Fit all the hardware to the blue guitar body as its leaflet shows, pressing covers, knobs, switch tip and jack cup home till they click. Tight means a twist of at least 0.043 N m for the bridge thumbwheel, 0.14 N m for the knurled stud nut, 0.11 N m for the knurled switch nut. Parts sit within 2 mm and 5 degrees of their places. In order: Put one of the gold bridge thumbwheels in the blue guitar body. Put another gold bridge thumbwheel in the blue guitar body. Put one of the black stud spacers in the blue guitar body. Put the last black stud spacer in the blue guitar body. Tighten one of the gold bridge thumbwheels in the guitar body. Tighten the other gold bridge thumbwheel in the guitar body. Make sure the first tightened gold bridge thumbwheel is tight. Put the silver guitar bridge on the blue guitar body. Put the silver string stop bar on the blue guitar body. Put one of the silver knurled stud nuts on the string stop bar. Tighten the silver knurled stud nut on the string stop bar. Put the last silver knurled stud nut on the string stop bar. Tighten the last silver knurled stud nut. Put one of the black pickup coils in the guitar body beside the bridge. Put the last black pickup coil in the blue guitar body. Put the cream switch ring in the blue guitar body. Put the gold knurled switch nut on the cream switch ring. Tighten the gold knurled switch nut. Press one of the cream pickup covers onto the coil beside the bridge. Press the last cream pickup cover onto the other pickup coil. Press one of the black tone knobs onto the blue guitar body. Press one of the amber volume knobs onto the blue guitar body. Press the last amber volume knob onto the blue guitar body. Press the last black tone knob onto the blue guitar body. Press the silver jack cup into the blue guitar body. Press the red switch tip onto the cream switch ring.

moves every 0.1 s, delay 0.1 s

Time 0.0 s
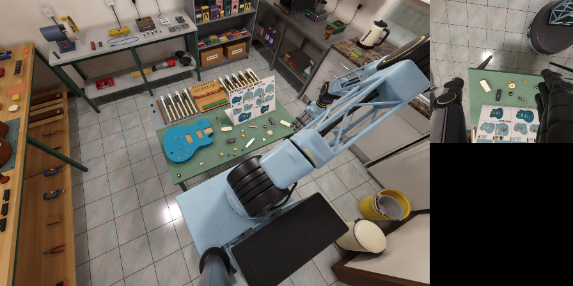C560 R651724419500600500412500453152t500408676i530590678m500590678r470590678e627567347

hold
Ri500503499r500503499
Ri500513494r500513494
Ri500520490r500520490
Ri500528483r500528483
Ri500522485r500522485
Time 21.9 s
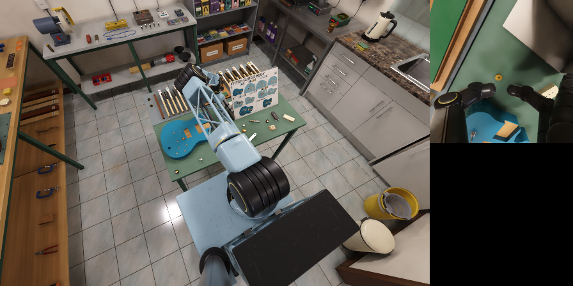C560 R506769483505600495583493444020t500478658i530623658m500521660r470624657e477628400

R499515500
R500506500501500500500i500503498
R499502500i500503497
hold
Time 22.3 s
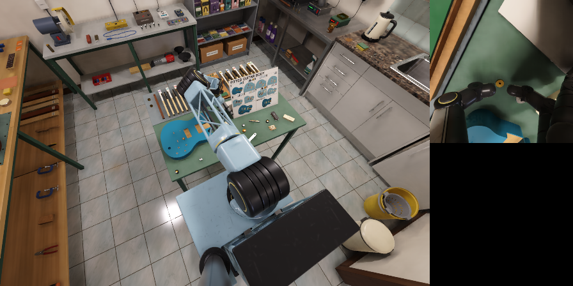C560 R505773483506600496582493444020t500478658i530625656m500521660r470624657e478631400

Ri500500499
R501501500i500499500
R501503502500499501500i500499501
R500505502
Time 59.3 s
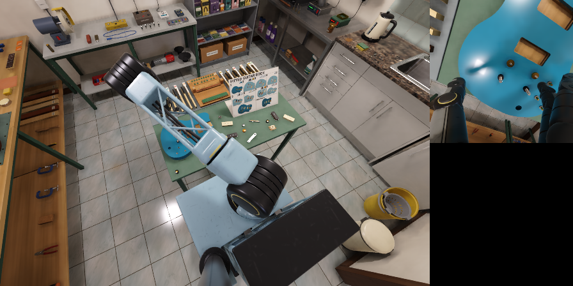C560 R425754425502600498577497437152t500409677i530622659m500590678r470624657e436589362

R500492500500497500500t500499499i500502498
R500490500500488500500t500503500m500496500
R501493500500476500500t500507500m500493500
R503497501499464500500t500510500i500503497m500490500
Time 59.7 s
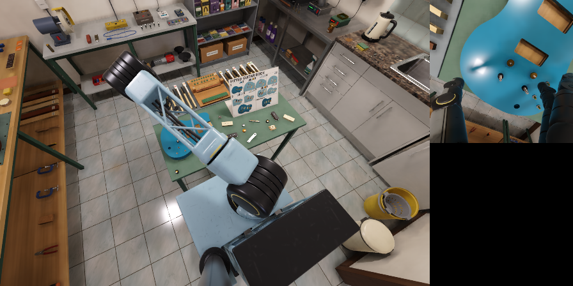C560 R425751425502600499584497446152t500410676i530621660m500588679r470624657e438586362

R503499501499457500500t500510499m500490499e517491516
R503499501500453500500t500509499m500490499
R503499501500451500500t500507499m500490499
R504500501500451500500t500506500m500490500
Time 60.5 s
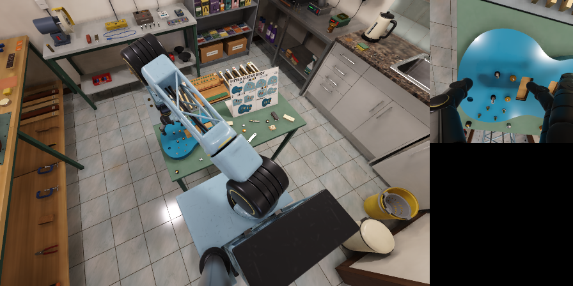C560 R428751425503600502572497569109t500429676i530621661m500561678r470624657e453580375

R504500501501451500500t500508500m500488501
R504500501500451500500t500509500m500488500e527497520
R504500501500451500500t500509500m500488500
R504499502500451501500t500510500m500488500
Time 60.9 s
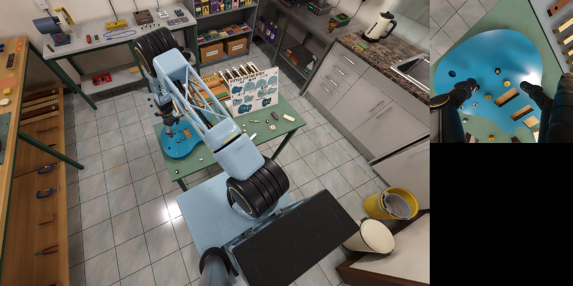C560 R429751426501600504510496599086t500438676i530621661m500547678r470624657e462578382

R503499501500451501500t500510500m500489500
R504500501500451500500t500509500m500488500
R504501501500451500500t500510500m500488500
R504500502500451500500t500510500m500488500
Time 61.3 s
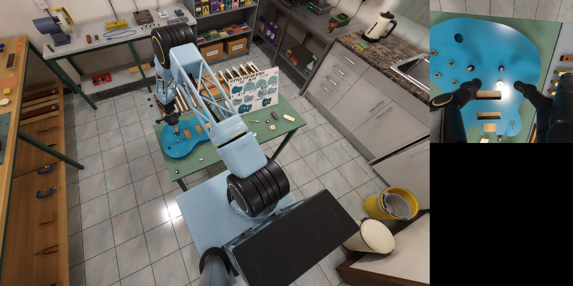C560 R430751426497600504442495581061t500448676i530621661m500533678r470624657e473579389

R504499502500452501500t500512500m500489500
R504500502500452501500t500512500m500495500
R504501501500451501500t500512500m500495500
R503500502500451501500t500512500
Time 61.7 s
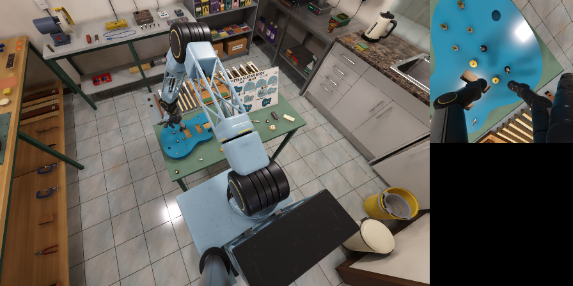C560 R431751427495600501403495525038t500461676i530621661m500523678r470624657e486582397

R503500502500451500500t500512500m500498500
R503500502499451500500e536519518
R503500501499452500500t500501499i500502498m500497499r500498502
R504500502500453501500t500502500i500504496m500499500r500501500
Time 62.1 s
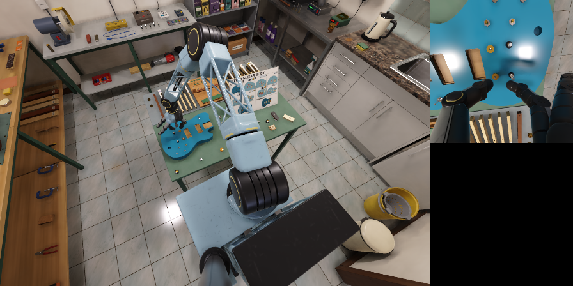C560 R433751428495600497410494456024t500473676i530621661m500520678r470624657e500588404

R503500501500453501500t500504500m500501500
R502501501499454501500t500503499i500504496m500498499r500499501e527522511
R502501502499455500500t500502499i500502498r500497503e526523510
R504502502500455500500t500502500i500505496m500501500r500500499
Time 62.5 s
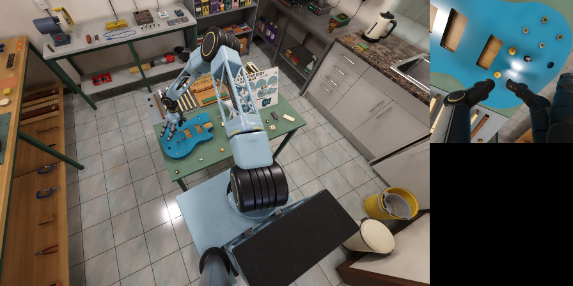C560 R434751428497600493457493410020t500475676i530619662m500519678r470624658e511597408

R503502501500454500500t500501500i500505496m500499500r500501499
R501505500500456500500i500503497r500499501e510519505
R501508501500461500500t500501500i500500499r500495504e508519504
R503512501500469500500t500499501i500502498m500502501r500500499e503517503
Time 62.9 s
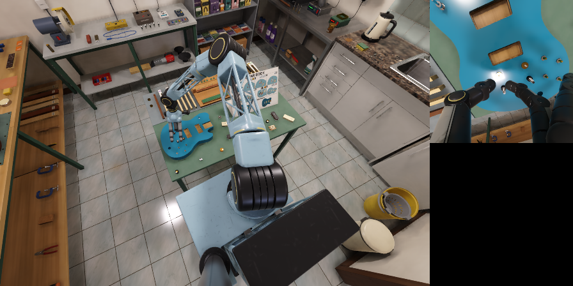C560 R435752429501600493519492402018t500476675i530622660m500518677r470623658e515604410

R502513500500480500500m500502500e498512501
R500512499500491500500t500501501m500502501r500505496e498510501
R499507499500497500500t500502500i500501499e498505500
R500502500
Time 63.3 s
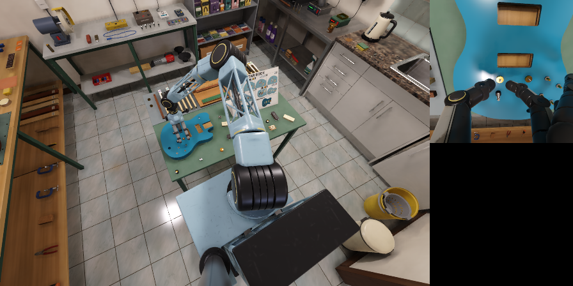C560 R436757428503600493543492410020t500476676i530624657m500520678r470625656e515608411

hold
hold
R500502500
R500504500
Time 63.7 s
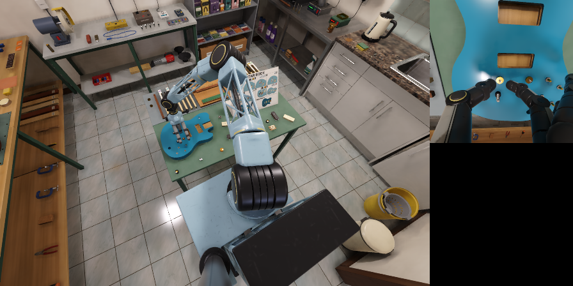C560 R435757429503600493543492410019t500477676i530624657m500520678r470625657e514608411

R499507500
R500507500
R500506500
R500504500
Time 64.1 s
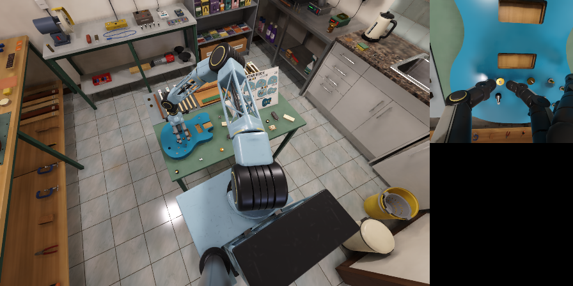C560 R435760429503600493543492410019t500477676i530624657m500520678r470625657e514610411

hold
hold
Rt500502500m500498500
R501500500t500506500m500494500
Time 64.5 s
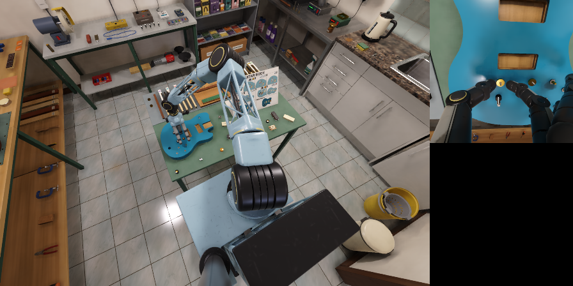C560 R435760429503600493543492410019t500477676i530624657m500520678r470625657e513611411

hold
Rt500506500m500494500
Rt500500499m500494500
Rt500502499m500498499
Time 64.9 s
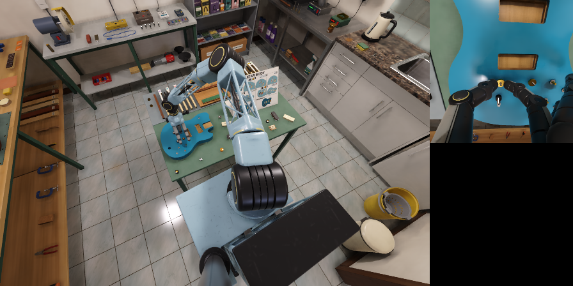C560 R435760429503600493543492410009t500481676i530624657m500514679r470625657e513610411

Rt500505498i500497503m500494497r500498502
Rt500506498i500493506r500494505
Rt500506498i500493506r500492506
Ri500492506r500493506
Ri500492506r500492506
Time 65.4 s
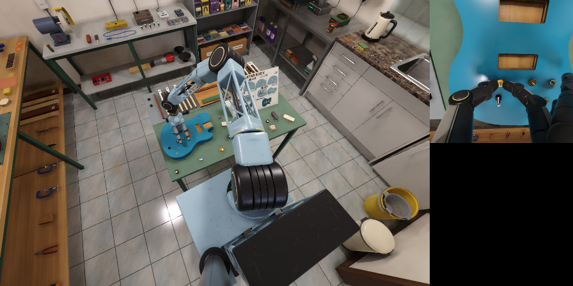C560 R435760429503600493543492410006t500483676i530618662m500512677r470618662e513610411

Ri500492506r500492506
Ri500492505m500496499r500496503
R500501499500503500500r500497502
R500501499500520500500e481482495
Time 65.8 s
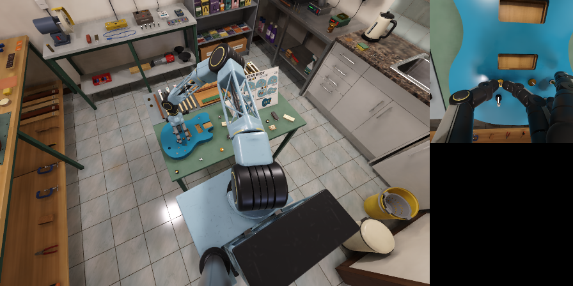C560 R435760429503600493543492410005t500483675i530609669m500511677r470612668e513610411

R500501499500539500500i500498501e461465488
R499501499500549500500r500498501e461467487
R499501500500551500500
R501501500499552500500
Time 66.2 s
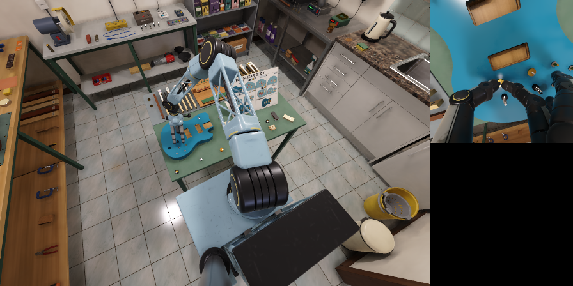C560 R435760429499600493491493401002t500484675i530606670m500509677r470609669e501598407

R501501500499552500500r500497501
R500502500500551500500
R500502499500552500500
R500501499500553500500
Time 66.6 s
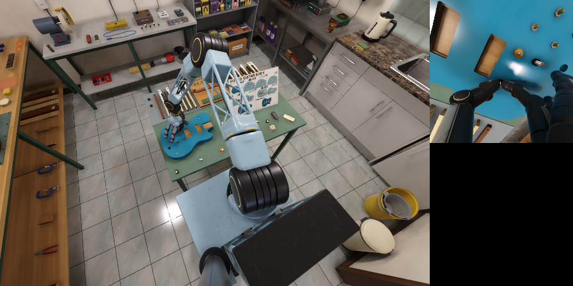C560 R435760429494600495427492432002t500485675i530606670m500510677r470606670e492592403

R500502499499554500500
R500502499499556500500m500497499r500500501
R500501499500558499500
R500502499500560499500
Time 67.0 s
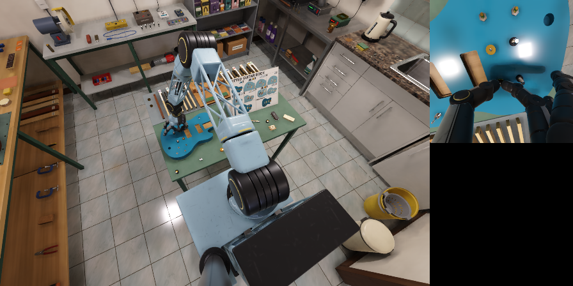C560 R435760429492600500400492504002t500485675i530606670m500510677r470606670e480587396

R499502499500561499500
R500502499500562500500
R500502499500561500500
R500502499500561500500
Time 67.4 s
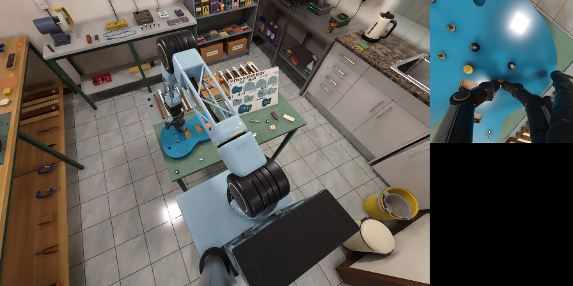C560 R435760429495600505438493578001t500485675i530606670m500510677r470606671e465585387

R499502499500561499500
R499502499500562499500
R499502499500560499500
R500502499500558500500
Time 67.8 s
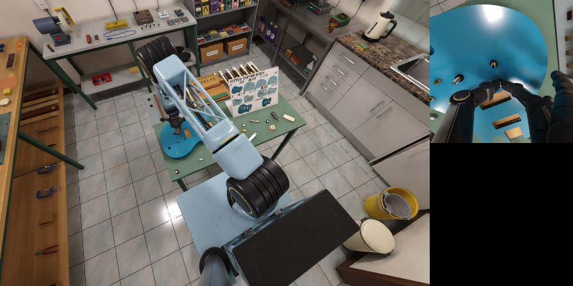C560 R435760429501600506520493598001t500485675i530606670m500510677r470606671e451587377

R500502499500556500500
R500502499500555500500
R499502499500554499500
R499502499500552499500
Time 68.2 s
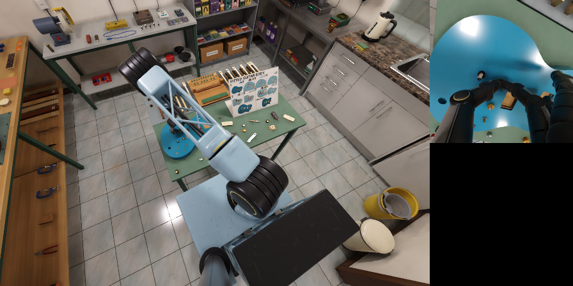C560 R436760429505600503584494554001t500485675i530606670m500510677r470606671e440592367

R499502499500551500500
R500502499500551500500
R500502499499551500500r500501499
R500502500499551500500
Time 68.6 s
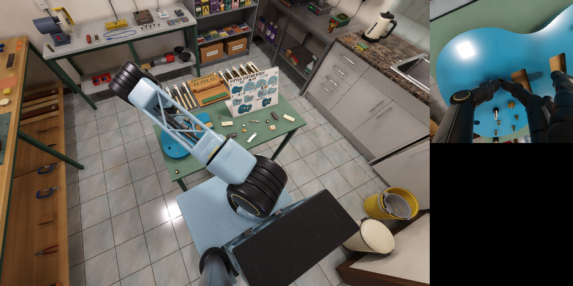C560 R435760429506600499598493484001t500485675i530606670m500510677r470606671e433598361

R500502500500551500500r500500499
R500502499500551500500r500499500
R500502499500538500500t500501500m500499500
R500502499499520500500t500499500m500500499r500501500
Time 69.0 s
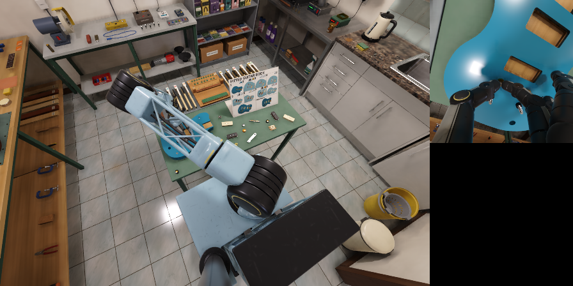C560 R435760429504600495564493423001t500485675i530606670m500510677r470605671e431603359

R500501499499493500500m500501500r500501500
R500500499500468500500m500501500e502494501
R500499499500452500500t500498500m500502500
R500499499500448500500t500497500m500503500
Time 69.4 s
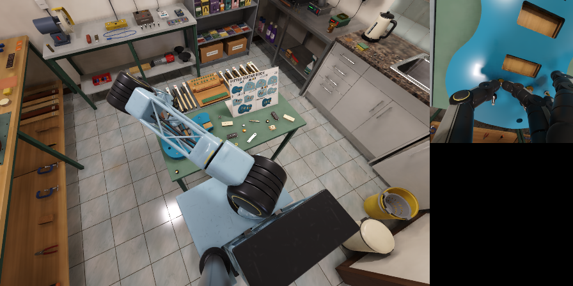C560 R435760429505600495577493437003t500485675i530606670m500511677r470606671e431601359

R501499500500448500500t500496500m500503500
R500499500500449500500i500507496m500505501r500507496
R500499500500449500500t500498501i500512492r500512492
R500500500500448500500t500498501i500513491m500504501r500513490
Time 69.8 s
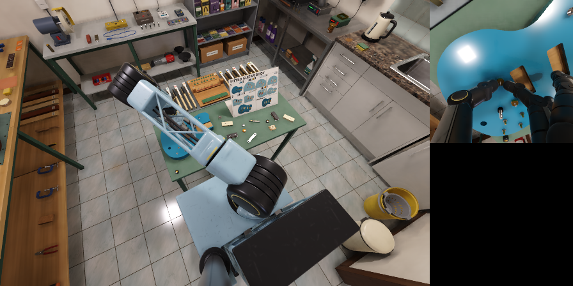C560 R435760429507600500600493506010t500481675i530609669m500515677r470610668e436595364

R500500500500447500500i500511491
R501500500500447500500i500508494r500507494
R500499500500446501500i500505496r500505496
R500500500500445501500r500504497
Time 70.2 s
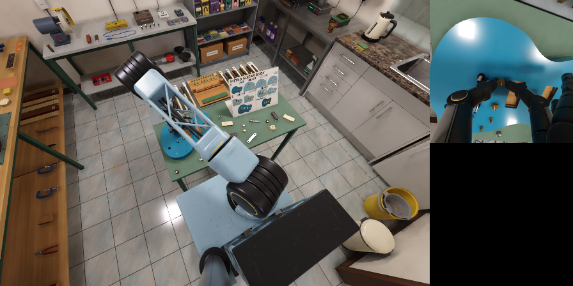C560 R435760429505600505568493573014t500480675i530623658m500518678r470622659e445589372

R500500500500443501500
R500500500500442500500i500502498
R501500500500441500500
R501500500500440500500
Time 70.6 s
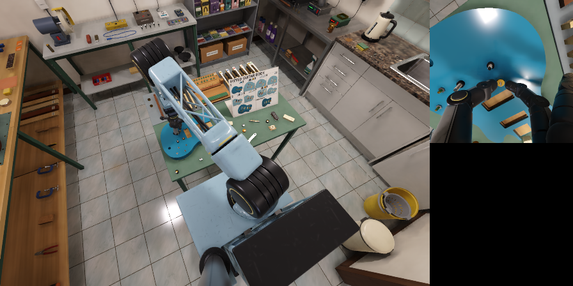C560 R435760429500600507493493600014t500480675i530622660m500518678r470625657e457586381

R501499500499439501500
R500499500499439501500
R500499501500439500500
R500500500500439500500
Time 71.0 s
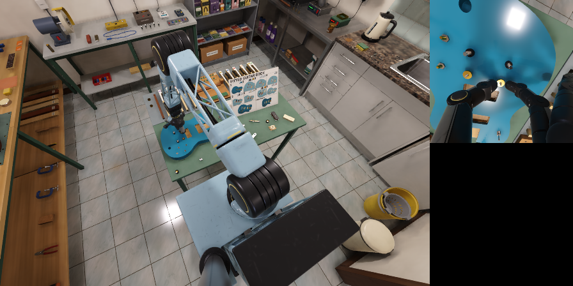C560 R435760429494600504419493559014t500480675i530622659m500518678r470625657e472586391

R500500500499440500500
R501500501499441501500
R502501501499443501500
R501501500500446501500
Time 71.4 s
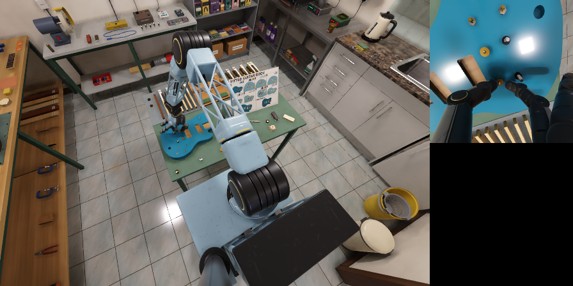C560 R435760429493600498403493477014t500480675i530622659m500518678r470625657e487590400

R500500500500448500500
R500500499500448500500
R500500500500449500500
R500500500500449500500
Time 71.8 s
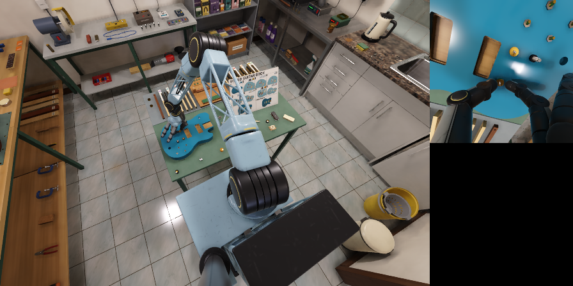C560 R435760429496600494446493416014t500480675i530622659m500518678r470625657e498596405

R500500500500449500500
R500501500500449501500
R500503500500449501500
R500503500500456500500t500502500m500498500
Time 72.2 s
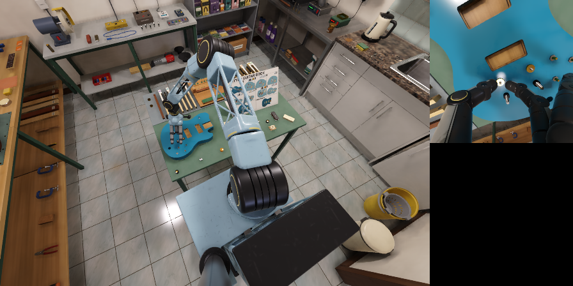C560 R435760429500600493515493401014t500480675i530622659m500518678r470625657e504602408

R499502499500473500500t500504500m500496500
R499500499500488500500t500501500m500495500
Rt500499500m500495500
Rm500495500
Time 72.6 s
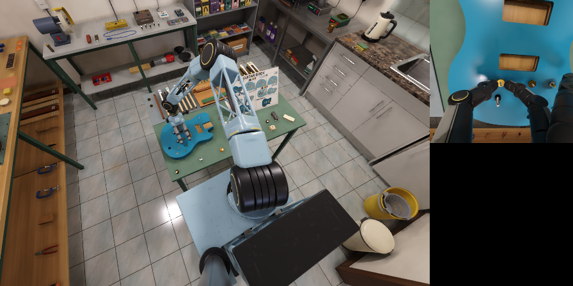C560 R435761429503600493549493413010t500481676i530622659m500514678r470625657e505604408

Rm500499500
Rt500503499i500501499m500497498r500499501
R500501500500508500500t500505499i500498502m500495498r500495504
R500501500500526500500i500495504r500493506
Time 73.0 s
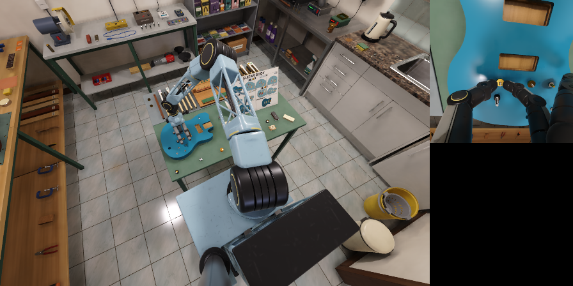C560 R435761428503600493545493411008t500481675i530621660m500512677r470623659e504603408

R500500500500543500500i500495504m500496499r500493506
R501500500500551500500i500496503r500492506
R501501500500552500500i500499501m500496498r500495504
R501501500500551500500t500503499
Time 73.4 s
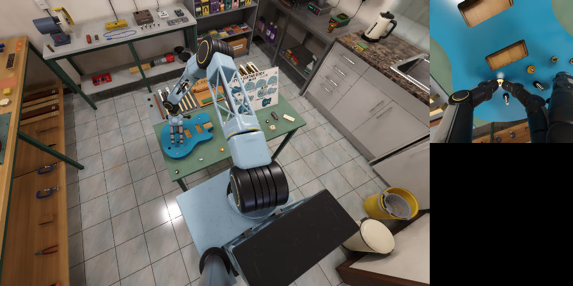C560 R435761429498600493481493402004t500483675i530613667m500510677r470614666e500598406

R500501500499551500500i500501499m500496499r500497502
R500501499499552500500r500499501
R500501500499553500500
R500501500500553499500r500499500
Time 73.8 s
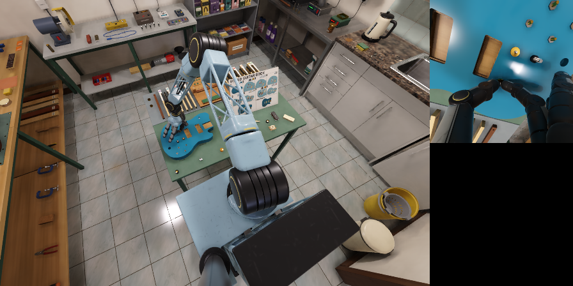C560 R435761429493600495420492441002t500484675i530610669m500509677r470613667e492592402

R501501500500554499500r500501499
R500502499500555500500
R501502499500557500500r500497502
R501501500500559499500
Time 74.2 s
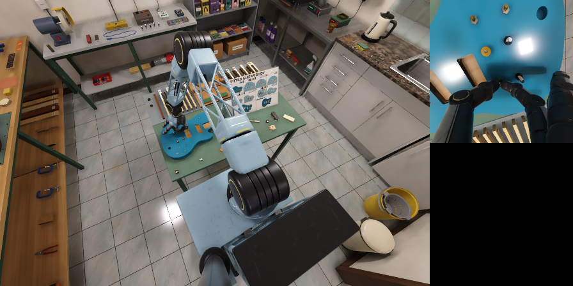C560 R435761429492600501401492515002t500484675i530610669m500509677r470613667e479587396

R500502499499561499500
R500502499500562500500
R501502499500562500500t500502500r500498501
R501502499500561499500
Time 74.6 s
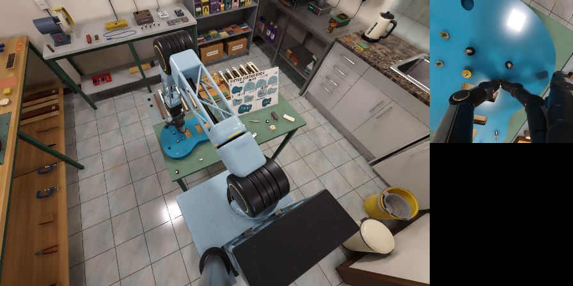C560 R435761429495600506449493585001t500485675i530610669m500510677r470608669e464585387

R500502499499561499500
R500502499500561499500m500496499r500498501
R500502499500560499500
R500502499500558499500
